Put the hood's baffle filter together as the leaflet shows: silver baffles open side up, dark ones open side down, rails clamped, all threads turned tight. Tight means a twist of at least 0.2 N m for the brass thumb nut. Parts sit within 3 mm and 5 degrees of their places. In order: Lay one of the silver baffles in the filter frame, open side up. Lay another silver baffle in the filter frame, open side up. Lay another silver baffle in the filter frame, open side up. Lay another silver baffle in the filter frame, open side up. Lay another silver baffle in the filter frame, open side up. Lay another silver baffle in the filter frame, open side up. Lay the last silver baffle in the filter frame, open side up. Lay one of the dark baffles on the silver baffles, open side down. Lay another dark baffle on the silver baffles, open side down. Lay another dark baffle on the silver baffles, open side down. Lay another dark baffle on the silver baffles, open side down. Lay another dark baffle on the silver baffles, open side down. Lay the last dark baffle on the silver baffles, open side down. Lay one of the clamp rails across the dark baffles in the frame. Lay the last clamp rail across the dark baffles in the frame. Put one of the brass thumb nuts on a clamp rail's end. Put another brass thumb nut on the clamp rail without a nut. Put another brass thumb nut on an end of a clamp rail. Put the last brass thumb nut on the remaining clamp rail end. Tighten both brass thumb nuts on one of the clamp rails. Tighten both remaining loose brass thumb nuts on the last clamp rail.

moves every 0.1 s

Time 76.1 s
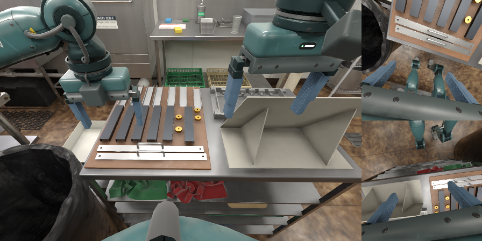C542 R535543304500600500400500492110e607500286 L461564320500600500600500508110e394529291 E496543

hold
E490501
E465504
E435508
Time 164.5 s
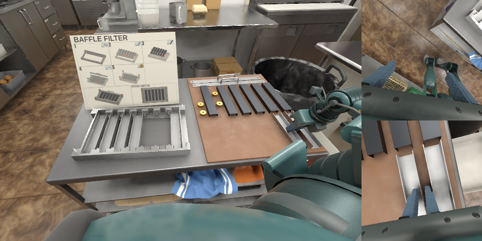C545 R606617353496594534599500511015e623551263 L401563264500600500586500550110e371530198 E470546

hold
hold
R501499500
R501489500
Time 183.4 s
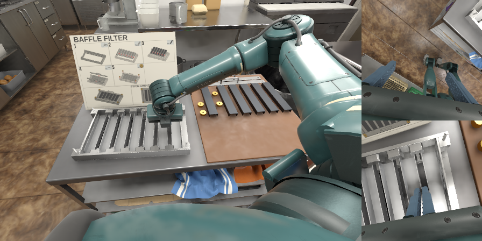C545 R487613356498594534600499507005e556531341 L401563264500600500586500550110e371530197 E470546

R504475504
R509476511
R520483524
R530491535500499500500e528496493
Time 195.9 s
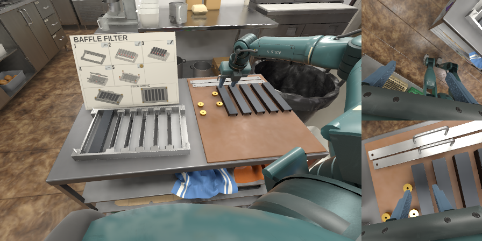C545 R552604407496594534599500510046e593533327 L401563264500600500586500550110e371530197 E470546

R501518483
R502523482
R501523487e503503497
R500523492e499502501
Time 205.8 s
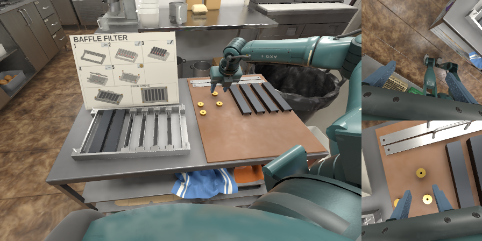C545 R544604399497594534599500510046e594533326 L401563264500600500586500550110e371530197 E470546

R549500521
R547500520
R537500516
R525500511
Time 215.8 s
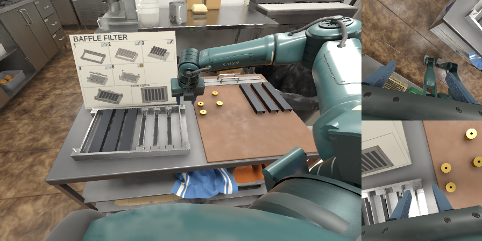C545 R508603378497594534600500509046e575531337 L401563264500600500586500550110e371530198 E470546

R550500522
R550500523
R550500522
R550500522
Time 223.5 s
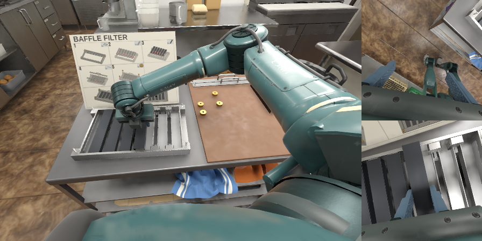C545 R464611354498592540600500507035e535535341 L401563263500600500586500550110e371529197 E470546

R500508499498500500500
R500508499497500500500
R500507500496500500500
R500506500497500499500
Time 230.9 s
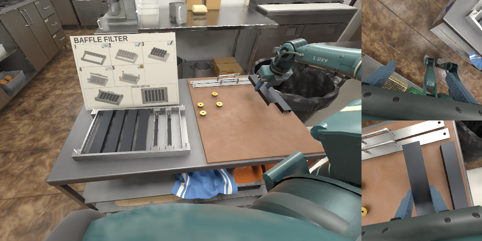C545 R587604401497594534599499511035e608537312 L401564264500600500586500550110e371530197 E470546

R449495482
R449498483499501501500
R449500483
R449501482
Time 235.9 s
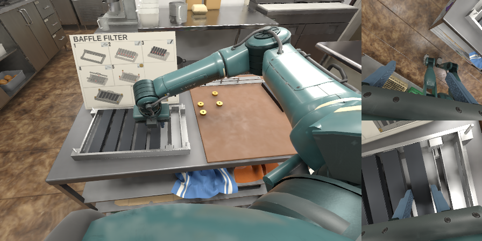C545 R477613355498594534600500507040e548536342 L401563264500600500586500550110e371530197 E470546

R504479502500500500506e506486500
R511479504 Le500499500
R523484510e525489497
R537492516
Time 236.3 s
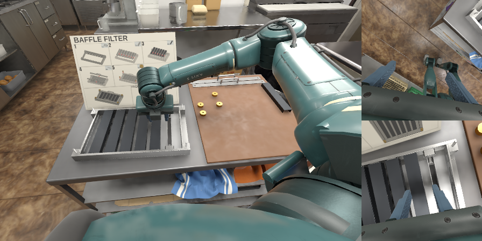C545 R482604357498594534600500507046e555531342 L401563263500600500586500550110e371530198 E470546

R545495521
R549500521
R549501521
R548500522500499499500e542499484
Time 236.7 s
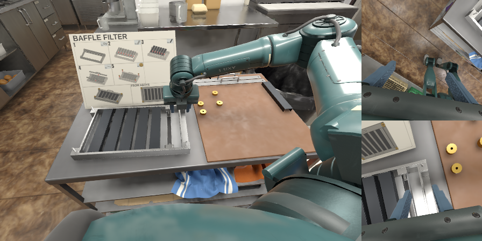C545 R502603366497594534600500507046e575531337 L401562264500600500586500550110e371529198 E470546

R548500521e537499483
R549500521
R550501521
R549500522
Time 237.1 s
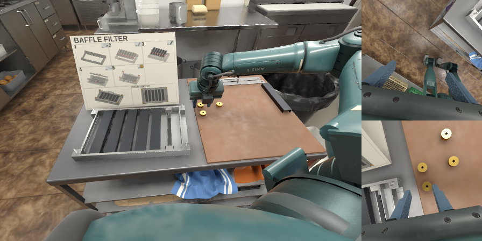C545 R524605375498594534600500508046e591533328 L401564263500600500586500550110e371530197 E470546

R548500521
R548500521
R548500521500499500500
R548500521
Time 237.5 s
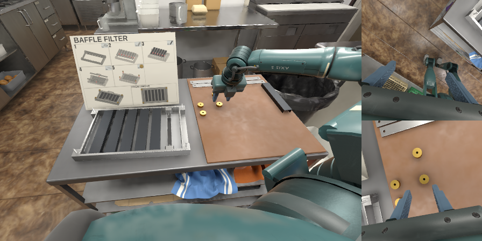C545 R544605385497594534600500509046e602535320 L401564263500600500586500550110e371530197 E470546

R549500521
R548500521
R548500521
R548499521
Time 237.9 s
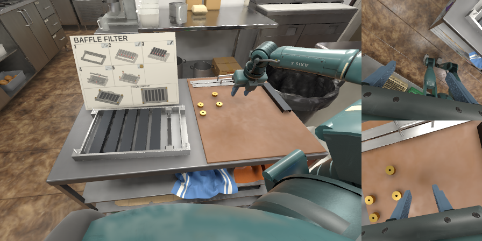C545 R566605394497594533600500509046e607537314 L401564264500600500586500550110e371530197 E470546

R549499521
R548500520
R547500521501499500500
R548500521
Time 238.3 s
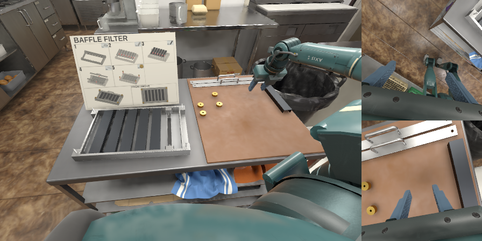C545 R587604403496594534600500510046e607537314 L401564264500600500586500550110e371530197 E470546

R547500521e490498512 Le501500500
R546500520e485498517
R541498518
R532500513500499499500
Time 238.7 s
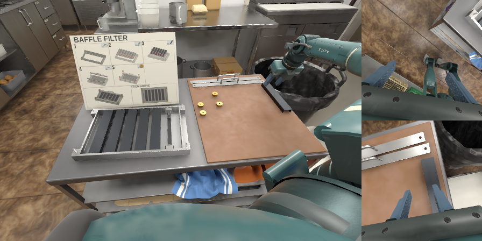C545 R606604412496594534599501510046e601537320 L401564264500600500586500550110e371530197 E470546

R519501508
R508501503
hold
hold
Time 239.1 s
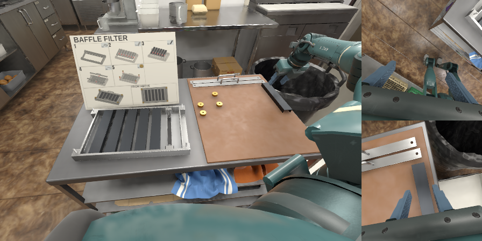C545 R611604414496594534599500511046e598538323 L401564264500600500586500550110e371530197 E470546

hold
R501508492
R502517483500501500500
R503523482
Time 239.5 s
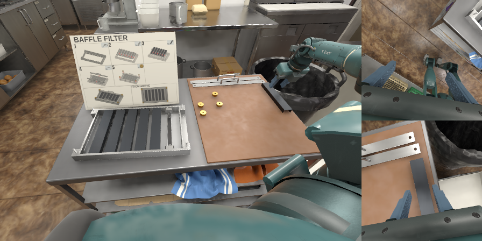C545 R612608410497594534599500510046e601538320 L401564264500600500586500550110e371530197 E470546

R501523487
R500522493
R500519498
R500511500
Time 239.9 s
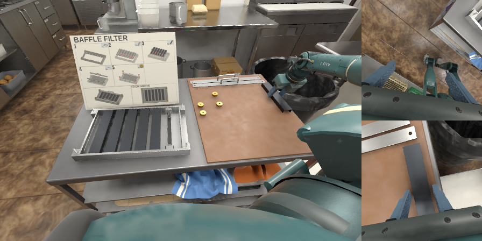C545 R612617406497594534599500510046e603540318 L401564264500600500586500550110e371530197 E470546

hold
R500501500500500500460
R500501500500500500460
R500501500500500500460
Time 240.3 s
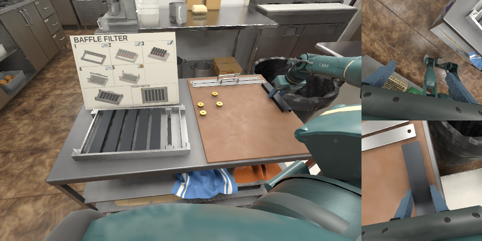C545 R612618406496594534599500510036e602540319 L401564264500600500586500550110e371530197 E470546

hold
R499499501
R499488501
R500476500
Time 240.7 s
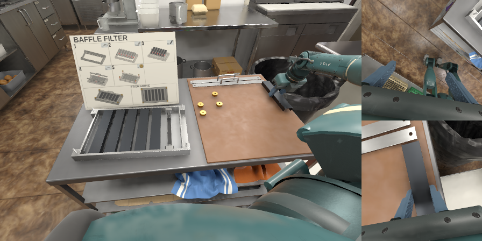C545 R612615406496594534599500510035e603540318 L401564263500600500586500550110e371530197 E470546

R501473499
R501477499
R500487500
hold
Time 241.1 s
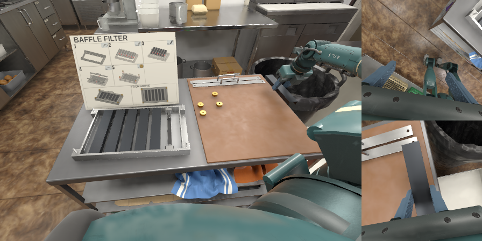C545 R612607406496594534599500510035e605538315 L401564264500600500586500550110e371530197 E470546

hold
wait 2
R487495496
R473490491
R461489486
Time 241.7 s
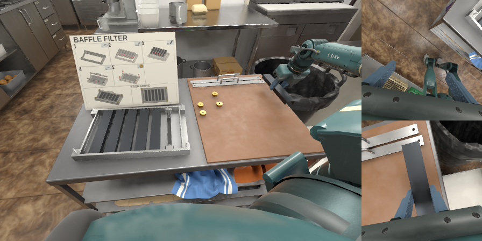C545 R607605404497594534599500510035e608537313 L401564263500600500586500550110e371530197 E470546

R453492483
R449496482
R448499482
R448500482499501500500
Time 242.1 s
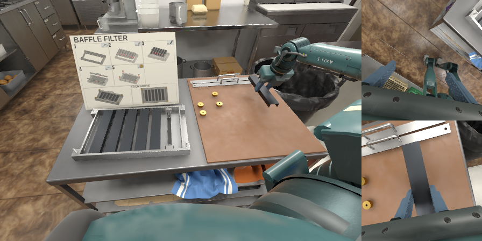C545 R585603397497594534599499510035e611537309 L401564264500600500586500550110e371530197 E470546

R447500481
R447500481
R448500482
R448501482e489496514
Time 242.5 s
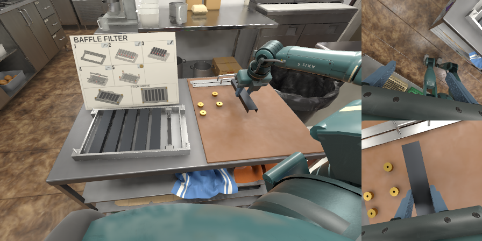C545 R562603389498594534600499509035e608537312 L401564264500600500586500550110e371530197 E470546

R448500482e486494517 Le501498499
R448500481500501500500e482495520
R448500482e478495522
R448500481
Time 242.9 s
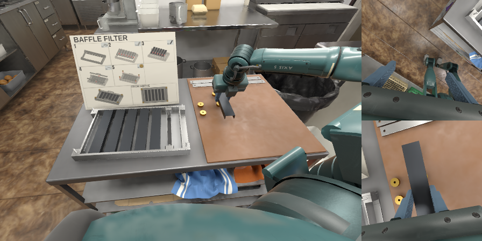C545 R539603381498594534600499508035e600535321 L401564263500600500586500550110e371529197 E470546

R448500481
R448500481
R448500482
R448500482500501501500e459494523
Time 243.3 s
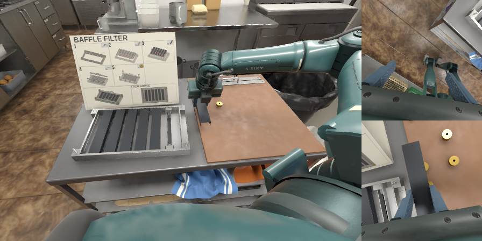C545 R517603373498594534600499508035e587533331 L401564264500600500586500550110e371529197 E470546

R448500481
R448500481
R451502482
R464508487
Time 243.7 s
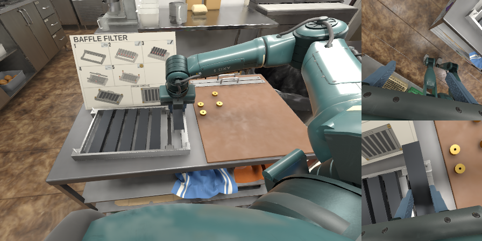C545 R495603365498594534600499507035e568532339 L401563264500600500586500550110e371529197 E470546

R478512492
R491509497
hold
R500500500
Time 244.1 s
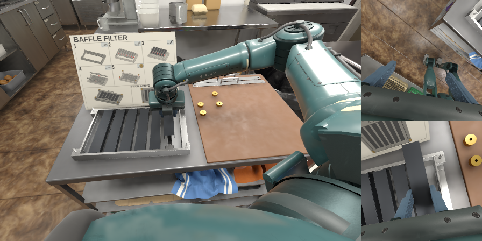C545 R489607363498594534600500507035e562534341 L401563264500600500586500550110e371529197 E470546

hold
R500500499
R501501494501500500500
R501503488502501500500
R501505487502501500500
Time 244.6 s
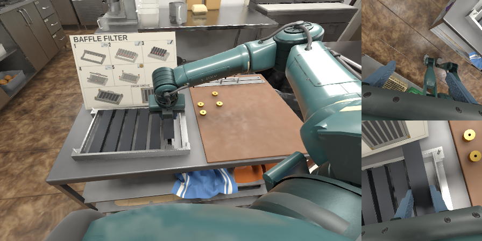C545 R489607359498593536600500506035e562534341 L401563264500600500586500550110e371529197 E470546

R500506489502500500500
R500507493503500500500
R500507496503500500500
R501507497502500500500
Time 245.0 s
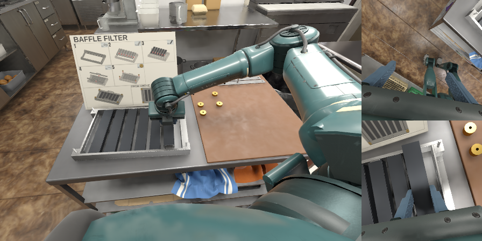C545 R489610357498592540600500506035e561536341 L401563264500600500586500550110e371529197 E470546

R501507497e498501501
R500507498499500500500e498500501
R500507499497500500500
R500508500496500500500
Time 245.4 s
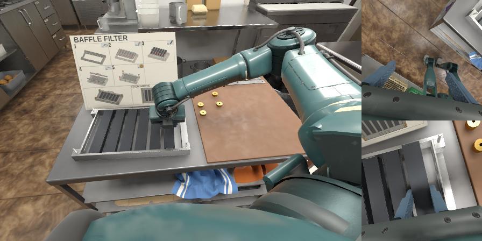C545 R489614356498593537600500506035e560537341 L401564263500600500586500550110e371529197 E470546

R500508501497500500500
R500506501498500500500
R500504500498500499500
R500503500
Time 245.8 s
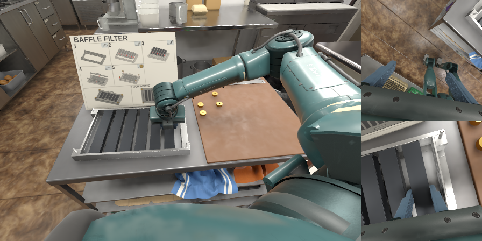C545 R489616356499594534600499506035e560538341 L401564264500600500586500550110e371529197 E470546

R500502500500500500500
hold
hold
R500500500
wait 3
R500500500500500500510
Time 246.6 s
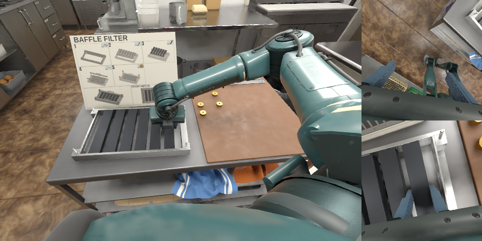C545 R489616356498594534600499506036e560538341 L401564264500600500586500550110e371529197 E470546

R500500500500500500505
hold
hold
R500499500
R500495500
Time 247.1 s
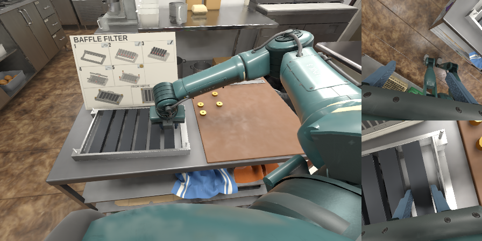C545 R489616356498594534600499506040e560538341 L401564264500600500586500550110e371529197 E470546

R500489500
R500483500
R500477500500500500540
R500473500500500500540
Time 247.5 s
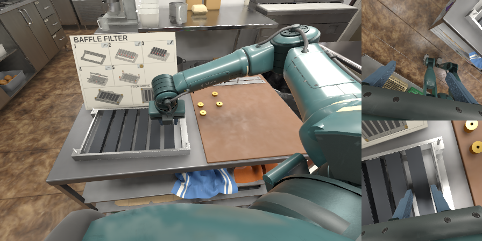C545 R489609356498594534600500506040e561535341 L401564264500600500586500550110e371529197 E470546

R501472500500500500540
R500474500500500500540
R500479500500500500540
R500489500499500500540
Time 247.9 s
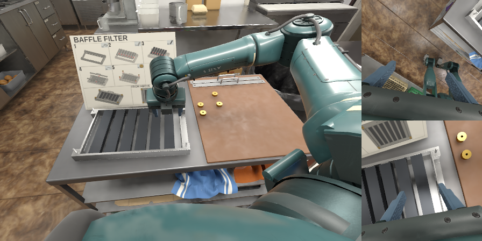C545 R489598356498594534600500507076e563531340 L401564264500600500586500550110e371529197 E470546

R500498500499500500534
hold
hold
R500500500
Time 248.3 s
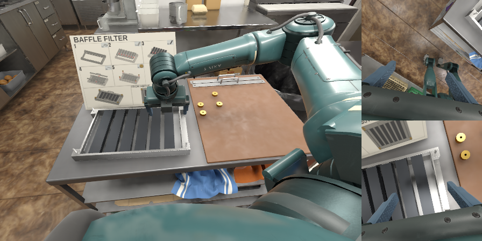C545 R489597356498594534600500507110e563530340 L401564264500600500586500550110e371529197 E470546

B500499502
B499497510
B498493522
B496488535
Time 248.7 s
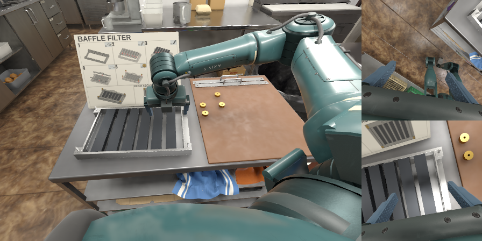C545 R489597356498594534600500507110e564530340 L401564264500600500586500550110e371529197 E470546

B495484547
B495480558
B495478565
B494476571
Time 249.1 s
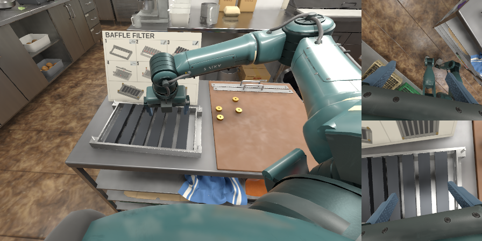C545 R489597356498594534600500507110e563530340 L401564263500600500586500550110e371529197 E470546

B494475574
B494474575
B494475574
B494476570
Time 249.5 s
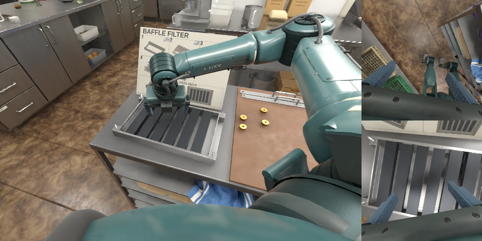C545 R489597356498594534600500507110e563530340 L401564263500600500586500550110e371529197 E470546

B494479563
B495482554
B496486543
B497489532
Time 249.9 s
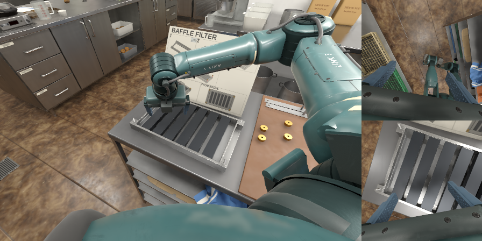C545 R489597356498594534600500507110e563530340 L401564264500600500586500550110e371529197 E470546

B498494519
hold
hold
hold
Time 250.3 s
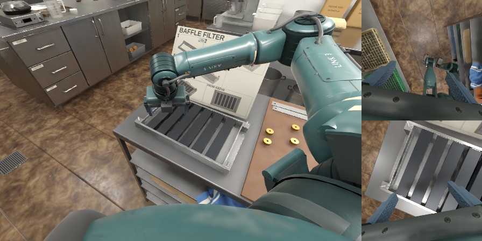C545 R489597356498594534600500507110e564530340 L401564264500600500586500550110e371529197 E470546

hold
R515500500500501500500
R530501500500503500500
R544501500500505500500
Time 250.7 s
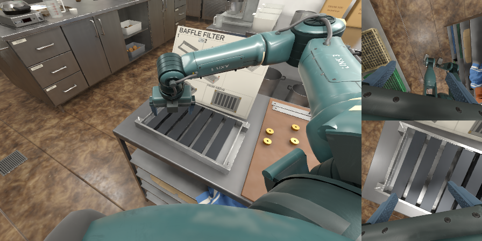C545 R496598356499594534600500505110e570531339 L401564264500600500586500550110e371529197 E470546

R553501501500506500500
R556501501500506500500
R556501500500505500500
R556501500500505499500
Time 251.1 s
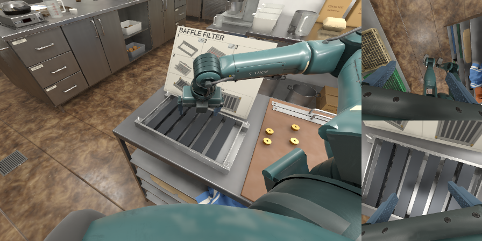C545 R519598356501594534600500496110e592533328 L401564264500600500586500550110e371529197 E470546

R557501500500506499500
R557501501500506499500
R556501501500506500500
R555501500500506500500
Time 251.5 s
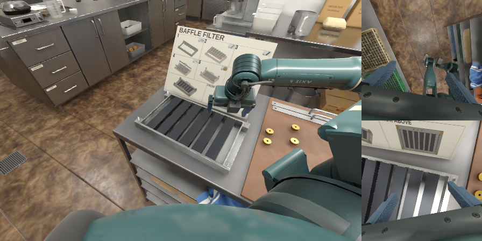C545 R544598356504594534599500488110e610537310 L401564264500600500586500550110e371529197 E470546

R556501500500506499500
R557501500500506499500e523510452
R556501501500506500500e518511455
R555501503500506500500e512510461
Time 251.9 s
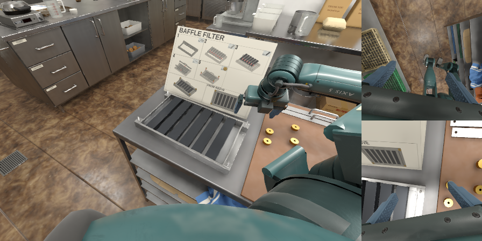C545 R568599356507594533598500479110e620541289 L401564263500600500586500550110e371529197 E470546

R556501504500506499500e509508465
R556501506500506500500e506506470
R556502507500506500500e504504476
R555502509500506500500e502503484
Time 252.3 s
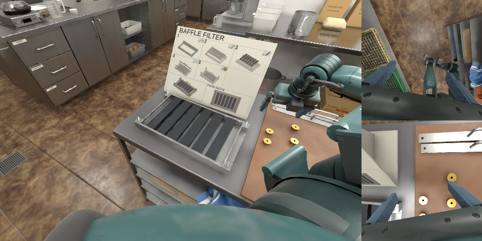C545 R592599359510594532596500470110e623544276 L401564264500600500586500550110e371529197 E470546

R555502511500506499500e501502491
R553501513501506499500e500502497
R554502514501506499500
R554502514500506500500
